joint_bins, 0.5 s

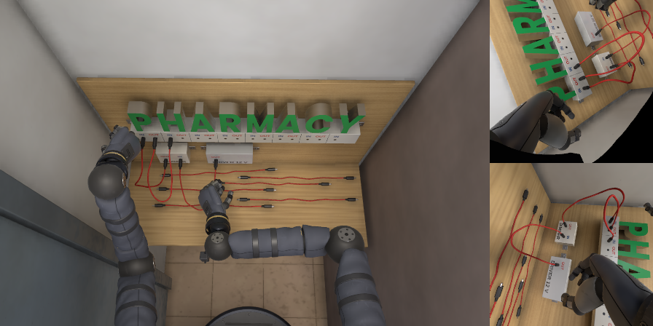R joints 67 3 -94 96 1 -86 29, 560 88 193, 68 -45 -58, 60 79 9, 16, tips 15 25 124, 15 69 125, 7 43 74, -10 40 66, -22 39 59. L joints 49 13 5 110 5 -107 -77, 606 363 397, 46 69 -56, -69 68 27, 11, tips 15 -29 124, 15 -65 125, 6 -44 74, -10 -40 66, -21 -40 59. Torso joints 801. Base. Camera 190 21 1287, 39 1 -92, 2 -100 0

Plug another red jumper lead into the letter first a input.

95 123 122 88 106 95 165 41 128 128 128 128 128 128 128 128 128 128 128 128 128 128 128 127 128 128 128 128 128 128 28 128 128 128 128 128 128 128 128 128 128 128 128 128 128 128 129 128 128 128
